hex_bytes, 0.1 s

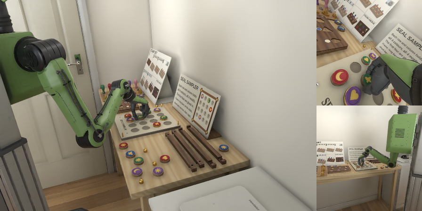R -131 532 1138, 0 100 0, 77 0 64, 33, tips 15 21 124, 24 69 125, 6 69 125, -10 42 56. Base. Camera 561, -3 39 92, 100 7 0

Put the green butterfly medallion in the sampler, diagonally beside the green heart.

800800800800800800D077FA7B681680982C80680282C80C8008127F7800800800
